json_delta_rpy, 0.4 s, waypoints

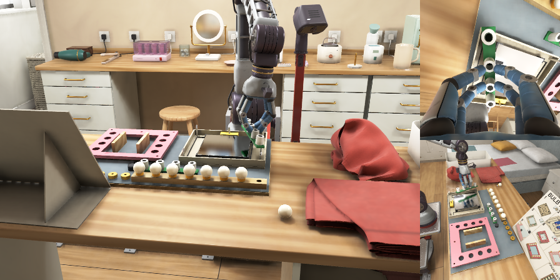R 667 39 912, 2 -13 -99, 32 -94 13, 13, tips 18 -14 146, 18 14 146, -18 15 146, -18 -15 146. Base. Camera 1786 86 1314, -92 -15 -37, -15 99 -2

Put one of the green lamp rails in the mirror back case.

{"arm": {"position": {"x": -31.8, "y": 12.7, "z": -20.9}, "rotation": {"roll": -1.9, "pitch": -0.2, "yaw": -19.5}, "grip": 0.00, "thumb": {"thumb_x": 0.3, "thumb_y": 11.6, "thumb_z": -5.1}, "index": {"index_x": 0.0, "index_y": -16.9, "index_z": -7.3}, "middle": {"middle_x": 0.0, "middle_y": -19.1, "middle_z": -8.2}, "ring": {"ring_x": 0.0, "ring_y": 17.6, "ring_z": -8.0}}, "base": {"forward": 0.0, "left": -0.1, "turn_left": 0.0}}
